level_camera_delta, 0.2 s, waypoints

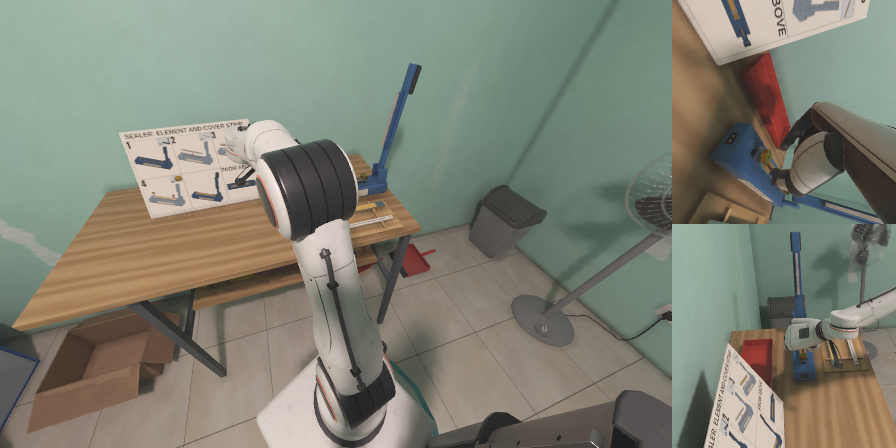R -107 451 737, 68 71 16, -22 -1 98, 22, tips 21 36 177, 22 96 178, 9 62 106, -14 57 94, -30 55 84. Base. Camera 566, 0 68 73, 100 0 0

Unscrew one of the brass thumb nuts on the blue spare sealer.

R501499501500505499501t500500500i500500500m500500500r500500500l500500500 B500500500
